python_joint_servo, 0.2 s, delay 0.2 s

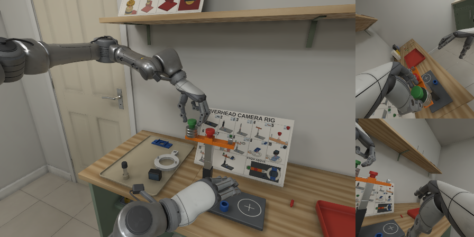R joints 32 17 -49 84 -28 -21 86, 709 78 224, 46 59 -66, 75 14 64, 104, tips 9 -10 133, 25 112 135, 6 113 135, -11 113 131. L joints 58 79 -62 115 67 -50 36, 655 337 334, -1 -1 -100, -93 36 1, 40, tips 14 -23 134, 26 -79 135, 7 -79 136, -11 -44 70. Torso joints 862. Base. Camera 640 -343 624, -5 92 -38, 100 5 -1
right.servo_j([0.555, 0.293, -0.858, 1.470, -0.484, -0.362, 1.505])
right.gripper.move(0.104)
right.move_thumb(0.009, -0.010, 0.133)
right.move_index(0.025, 0.112, 0.135)
right.move_middle(0.006, 0.113, 0.135)
right.move_ring(-0.011, 0.113, 0.131)
left.servo_j([1.013, 1.386, -1.087, 2.006, 1.175, -0.879, 0.635])
left.gripper.move(0.040)
left.move_thumb(0.014, -0.023, 0.134)
left.move_index(0.026, -0.079, 0.135)
left.move_middle(0.007, -0.079, 0.136)
left.move_ring(-0.011, -0.044, 0.070)
torso.move(0.862)
base.move(0.000, 0.000, 0.000)

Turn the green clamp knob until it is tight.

right.servo_j([0.559, 0.297, -0.861, 1.475, -0.478, -0.369, 1.506])
right.move_middle(0.007, 0.113, 0.135)
left.servo_j([1.027, 1.245, -1.088, 2.080, 0.818, -1.436, 1.547])
left.gripper.move(0.031)
left.move_thumb(0.015, -0.027, 0.134)
left.move_index(0.026, -0.074, 0.135)
left.move_middle(0.007, -0.074, 0.136)
left.move_ring(-0.011, -0.044, 0.071)
torso.move(0.859)
